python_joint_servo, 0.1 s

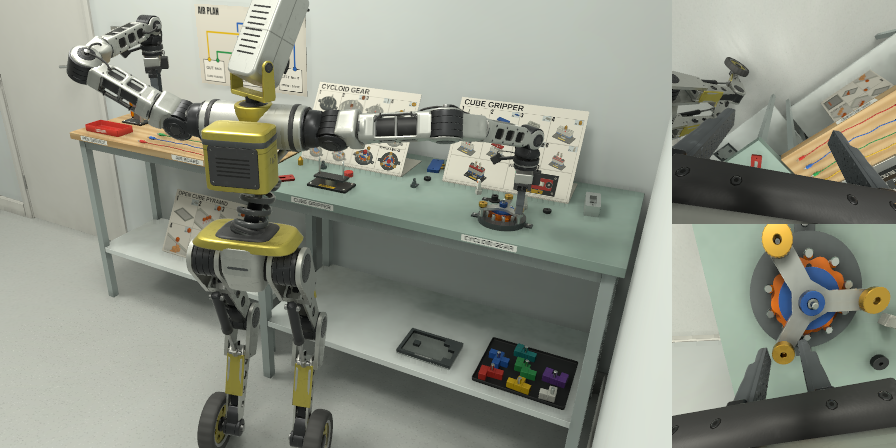R joints 42 103 -68 57 -67 74 -132, 201 -733 69, 1 0 -100, 100 -8 1, 33. L joints 22 121 -1 107 -55 102 -51, 285 425 317, 0 0 -100, 91 41 0, 110. Torso joints 402. Base. Camera -1472 -601 778, 88 22 -43, 24 -97 0
right.servo_j([0.738, 1.801, -1.195, 1.003, -1.173, 1.297, -2.308])
right.gripper.move(0.033)
left.servo_j([0.391, 2.114, -0.023, 1.867, -0.959, 1.779, -0.898])
left.gripper.move(0.110)
torso.move(0.402)
base.move(0.000, 0.000, 0.000)

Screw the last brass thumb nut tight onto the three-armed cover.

right.servo_j([0.747, 1.794, -1.193, 0.998, -1.190, 1.309, -2.696])
